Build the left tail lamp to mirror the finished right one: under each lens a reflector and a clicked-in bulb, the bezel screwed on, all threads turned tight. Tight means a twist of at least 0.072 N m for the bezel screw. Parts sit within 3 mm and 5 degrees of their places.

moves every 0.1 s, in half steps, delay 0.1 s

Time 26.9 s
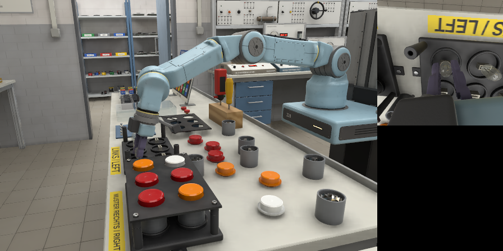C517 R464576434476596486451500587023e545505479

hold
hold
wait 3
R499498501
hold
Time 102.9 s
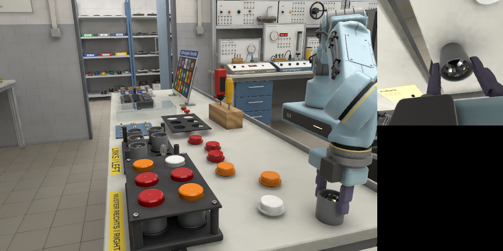C517 R568576363500600500477501597049e595496433

hold
R499498501500500500492
hold
R500500500
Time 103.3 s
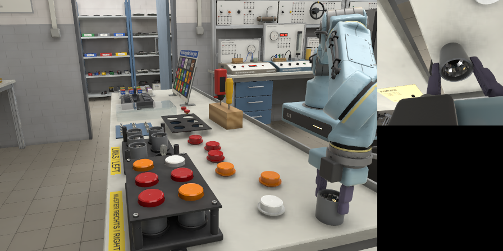C517 R568576363500600499477501597049e595495434

hold
hold
hold
R500496500
R496488504
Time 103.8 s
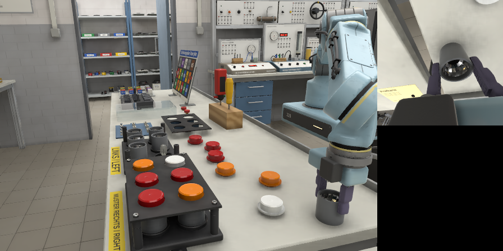C517 R568576363500600500477501597049e595496434

R477464520
R453444538
R428444560
R411456577499500499500
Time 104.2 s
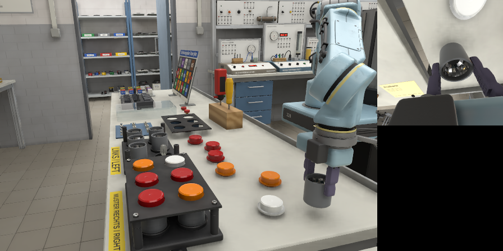C517 R559566370500600499477501597049e590486439

R402468586
R398476587497502500500
R399482586
R401482587499500499500
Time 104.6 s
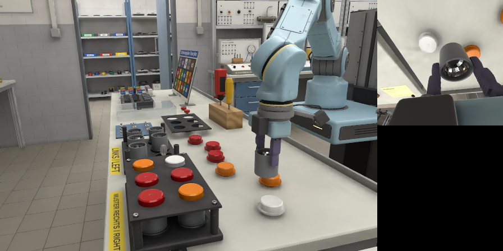C517 R537561389501600497477503597049e578477452

R401480587
R399482586499500499500
R398482587497500500500
R398484587497500500500
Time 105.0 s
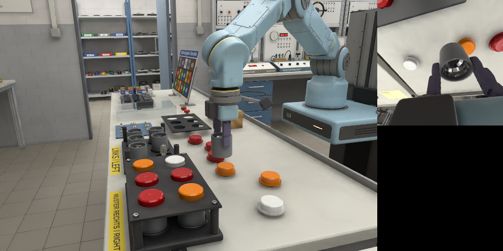C517 R515557407502600495477505597049e567475464

R398484587497500500500
R399488586497500500500
R402498586497500500500
R406508582
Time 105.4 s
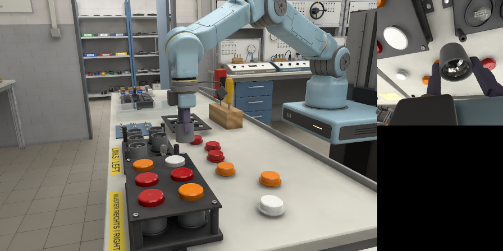C517 R495554424502600493477507597049e558478472

R430524560
R459534535
R483524514500500500500
hold
